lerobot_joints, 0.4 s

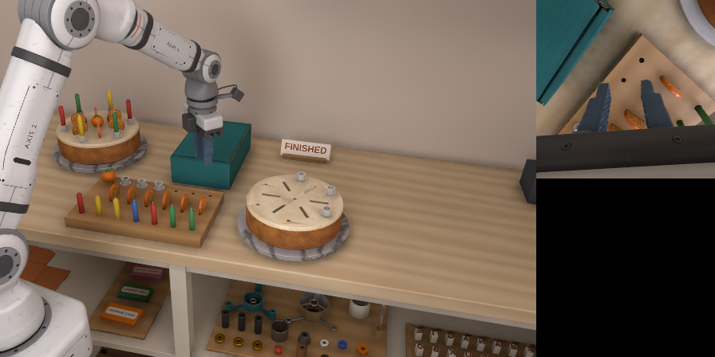R joints 12 27 96 0 57 22, 593 -112 125, 0 0 -100, -55 -83 0, 32. Torso joints 472. Base. Camera -398 -674 752, 80 32 -52, 39 -92 4
{"j1.pos": 11.8, "j2.pos": 27.1, "j3.pos": 96.4, "j4.pos": -0.2, "j5.pos": 56.8, "j6.pos": 21.8, "grip.pos": 29, "t1.pos": 472.1, "forward.pos": 0.0, "left.pos": 0.0, "turn_left.pos": 0.0}

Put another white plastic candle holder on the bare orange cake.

{"j1.pos": 3.3, "j2.pos": 24.5, "j3.pos": 106.5, "j4.pos": 0.2, "j5.pos": 49.4, "j6.pos": 30.1, "grip.pos": 29, "t1.pos": 472.1, "forward.pos": 0.0, "left.pos": 0.0, "turn_left.pos": 0.0}
